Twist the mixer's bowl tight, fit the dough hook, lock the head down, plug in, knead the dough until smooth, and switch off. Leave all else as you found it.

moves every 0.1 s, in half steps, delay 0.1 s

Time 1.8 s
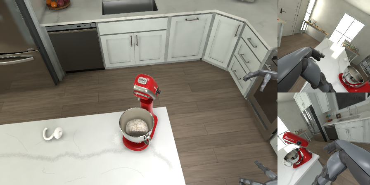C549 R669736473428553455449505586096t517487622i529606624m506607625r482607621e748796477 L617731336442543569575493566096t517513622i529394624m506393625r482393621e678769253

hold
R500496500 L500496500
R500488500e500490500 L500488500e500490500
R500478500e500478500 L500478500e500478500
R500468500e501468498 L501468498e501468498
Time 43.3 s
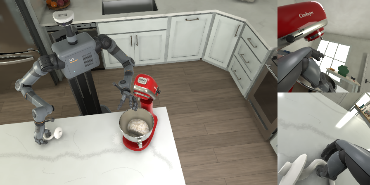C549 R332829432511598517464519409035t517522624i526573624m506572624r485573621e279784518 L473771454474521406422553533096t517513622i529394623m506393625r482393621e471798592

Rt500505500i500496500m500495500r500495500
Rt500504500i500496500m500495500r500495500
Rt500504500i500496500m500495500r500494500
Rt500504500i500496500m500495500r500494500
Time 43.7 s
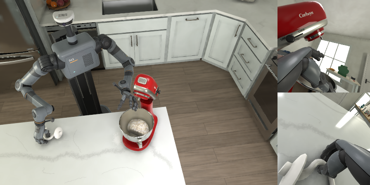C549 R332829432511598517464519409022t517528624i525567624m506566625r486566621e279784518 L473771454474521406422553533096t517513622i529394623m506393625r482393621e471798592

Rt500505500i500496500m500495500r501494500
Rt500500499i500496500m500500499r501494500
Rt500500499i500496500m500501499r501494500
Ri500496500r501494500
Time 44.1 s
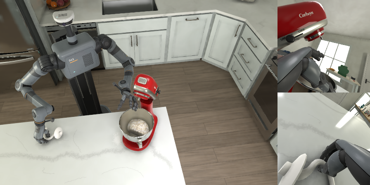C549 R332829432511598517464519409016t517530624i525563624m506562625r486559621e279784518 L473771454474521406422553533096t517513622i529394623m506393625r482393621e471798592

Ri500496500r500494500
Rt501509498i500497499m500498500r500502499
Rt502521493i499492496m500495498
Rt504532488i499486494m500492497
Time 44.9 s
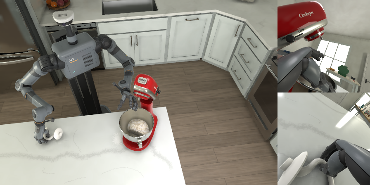C549 R332829432511598517464519409010t516535622i525561624m506562624r487556620e279784518 L473771454474521406422553533096t517513622i529394623m506393625r482393621e471798592

hold
hold
R502464501t506532484i498478490m500489495
R507430500498498499500t508541476i498472486m500486493r500497499
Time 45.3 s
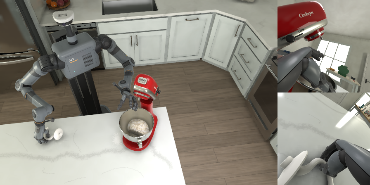C549 R332829432511598517464519409010t516535622i525561624m506562624r487554620e279784518 L473771454474521406422553533096t517513622i529394623m506393625r482393621e471798592

R526414494496494495500t508541475m500487494r500497499
R551414488494490490500t508542474i498470485m500486494r500497499
R575428481492484486500e515502446
R593446475488482484500r500497499e521504443
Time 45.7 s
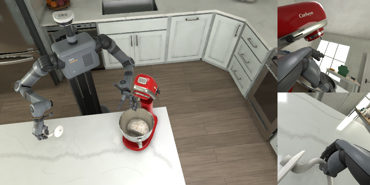C549 R338812431514598514469518407008t516536622i525560624m506560623r487552619e280783513 L473771454474521406422553533096t517513622i529394623m506393625r482393621e471798592

R600454475488480481500t509542475e528508443
R600454475488480481500
R599454476488480481500
R600454475488480481500
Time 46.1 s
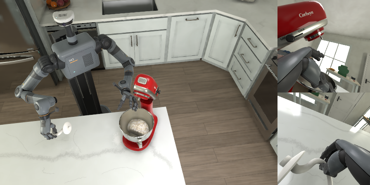C549 R359802425524597509484513402008t516536622i525560624m506560623r487552619e285785500 L473771454475521406422553533096t517513622i529394623m506393625r482393621e472798592

R600456475488480481500
R600456475488480481500
R598456474488480481500
R598454474489480480500
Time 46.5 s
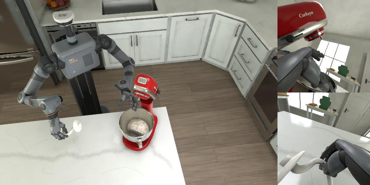C549 R381792419535594504500505400008t516536622i525560624m506560623r487552619e295786487 L473771454475521406422553533096t517513622i529394623m506393625r482393621e472798592

R599456476487480479500
R601456477486482480500
R602456480483484481500
R601456484480486482500
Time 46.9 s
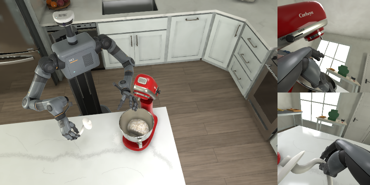C549 R403783414547588502515494401008t516536622i525560624m506560623r487552619e307786477 L473771454475521406422553533096t517513622i529394623m506393625r482393621e472798592

R602458492478488483500
R604460495476490482500
R605460498474490481500
R605460498473490482500e568502486
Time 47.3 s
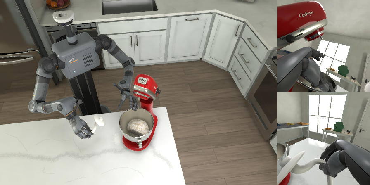C549 R425773411558581493522477405008t516536622i525560624m506560623r487552619e321786471 L473771454475521406422553533096t517513622i529394623m506393625r482393621e472798592

R604460500473492482500t510542475i498470484r500496498e569500489
R604460500474492481500
R605462498474492481500
R605462498473492482500
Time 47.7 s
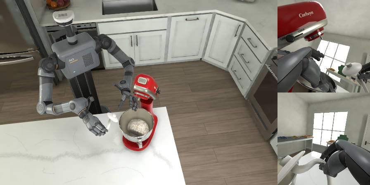C549 R448764411568571483524456414008t516536622i525560624m506560623r487552619e336786468 L473771454475521406422553533096t517513622i529394623m506393625r482393621e471798592

R605462498473492482500
R605462498473492482500
R596464502478492483500
R584466507481494485500
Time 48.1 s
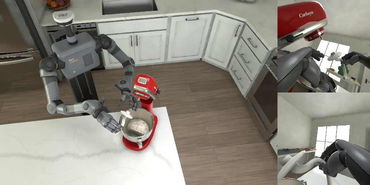C549 R471756409577558475523437426008t516536622i525560624m506560623r487551619e354785469 L473771454475521406422553533096t517513622i529394623m506393625r482393621e471798592

R562468517485496489500e555490513
R539472529
R523472536
R517474535
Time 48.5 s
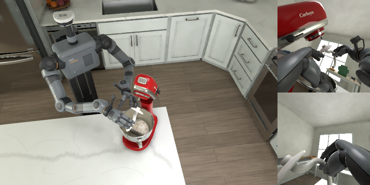C549 R486749413582550472520428433008t516536622i525560624m506560623r487551619e367782472 L473771454474521406422553533096t517513622i529394623m506393625r482393621e472798592

R509484524
hold
hold
hold
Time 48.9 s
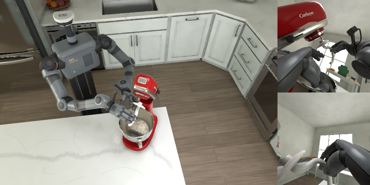C549 R488745418582549472520428433008t516536622i525560624m506560623r487551619e369782473 L473771454474521406422553533096t517513622i529394623m506393625r482393621e472798592

hold
hold
R495492504492488493500
R494486506485478489500
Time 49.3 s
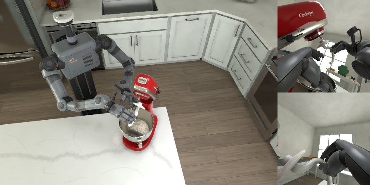C549 R488745418582549472520428433008t516536622i525560624m506560623r487551619e369782473 L473771454474521406422553533096t517513622i529394623m506393625r482393621e472798592

R494488503491484492500
hold
hold
R501500503
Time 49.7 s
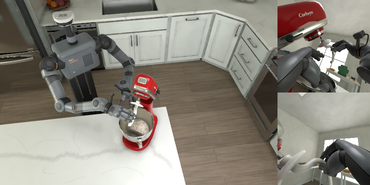C549 R487743418587543477523423440008t516536622i525560624m506560623r487551619e366782471 L473771454474521406422553533096t517513622i529394623m506393625r482393621e472798592

hold
hold
R497498501
R500496504500498500500
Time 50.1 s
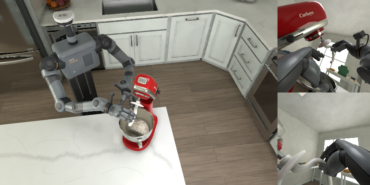C549 R487743419587543477523423440008t516536622i525560624m506560623r487551619e366782471 L473771454474521406422553533096t517513622i529394623m506393625r482393621e472798592

R502496508
R502494508
R502494508
R503492511
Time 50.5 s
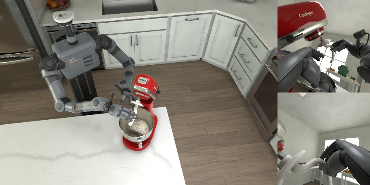C549 R488743420587543478523423441008t516536622i525560624m506560623r487551619e366782471 L473771454474521406422553533096t517513622i529394623m506393625r482393621e472798592

R503492511
R502492508t510542475i497469483
R502492508
R504492509
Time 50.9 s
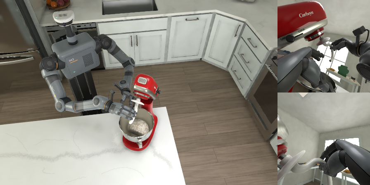C549 R488741422587543478523423441008t516536622i525560624m506560623r487551619e366782471 L473771454474521406422553533096t517513622i529394623m506393625r482393621e472798592

R504494509
R502492508
R504492509
hold
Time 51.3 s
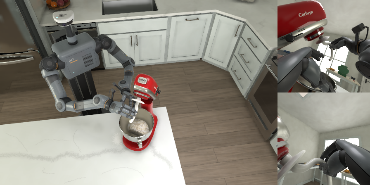C549 R489741423587544478523423441008t517535622i525560624m506560623r487551619e367782471 L473771454474521406422553533096t517513622i529394623m506393625r482393621e472798592

hold
hold
R499496509503502499500
R499498509505502499500
R498500511507502500500
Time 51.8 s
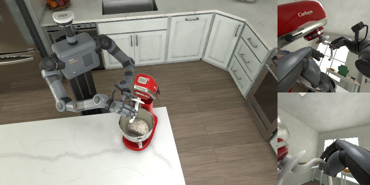C549 R489741423587544477523424439008t516536622i525560624m506560624r487551619e367782472 L473771454474521406422553533096t517513622i529394623m506393625r482393621e472798591

R497502510507502500500
R499500509503500502500
R505498507501494505500
R508498507506490510500
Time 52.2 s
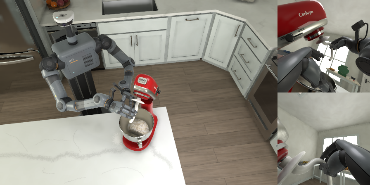C549 R489741423586545478523426437008t516536622i525560624m506560624r487552619e368782472 L473771454474521406422553533096t517513622i529394623m506393625r482393621e472798592

R510498506507488516500
R514500504510484522500
R517502503514480529500
R517502503514478531500
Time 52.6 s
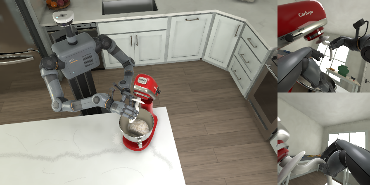C549 R491741422581557489538433436008t516536622i525560624m506560624r487552619e365773464 L473771454474521406422553533096t517513622i529394623m506393625r482393621e472798592

R517504503515478530500t511541476e495408460
R517506503515480530500
R517508503514480531500
R519510504514480531500
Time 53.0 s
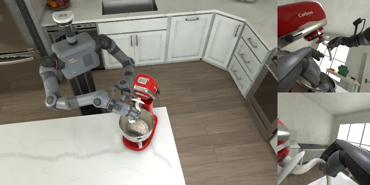C549 R494742422568573506560450438008t516535622i525560624m506560623r487551619e365755456 L473771454474521406422553533096t517513622i529394623m506393625r482393621e472798592

R518512506515480530500
R517512507514482529500
R514514508513484526500
R513514510510486522500
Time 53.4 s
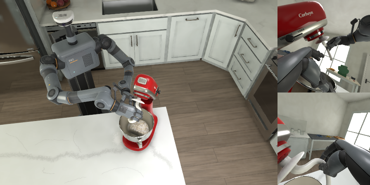C549 R496744422550584521576468444008t517535623i525559624m506559623r487551619e372741457 L473771454475521406422553533096t517513622i529394623m506393625r482393621e472798592

R512514511508488518500
R507512511508490514500
R507512511507492511500
R506514513
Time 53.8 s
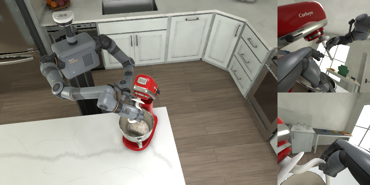C549 R497745422540587529583479449008t517534623i525559624m506559623r487551618e380734461 L473771454474521406422553533096t517513622i529394623m506393625r482393621e472798592

Rt511543474m500489496
hold
hold
R499512509499506495500
R495512504495510488500
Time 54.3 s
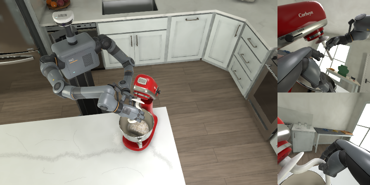C549 R497745422539587529584480449008t517534623i525559624m506559623r487550618e382732462 L473771454474521406422553533096t517513622i529394623m506393625r482393621e472798592

R495512501496508491500
R496514500
hold
R497512501503500502500 L500500500
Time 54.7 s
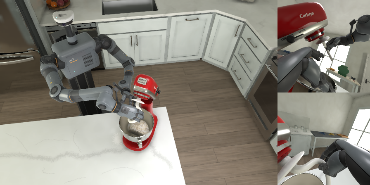C549 R496745422546585524580472446008t517535623i525559624m506559623r487550618e376738458 L473771454475521406422553533096t517513622i529394623m506393625r482393621e472798592

R496512500 L498500499
hold
R497512501501502503500t507534484i498476489m500491496
R496508502499504497500t503512496i499492497m500497499r500499500
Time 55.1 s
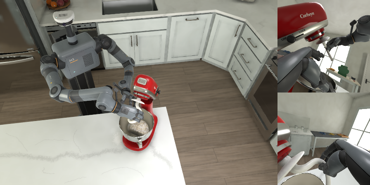C549 R496745422546585525580472446008t517535623i525559624m506559623r487550618e376738458 L473771454475521406422553533096t517513622i529394623m506393625r482393621e472798592

R496504507499506495500t500499500i500501500m500501500r500501500
R496504507t500499500i500501500m500501500r500502500
R499504506t500498500i500501500m500501500r500502500 L501498503
Rt500497500i500500499m500501500r500502500 L501498503
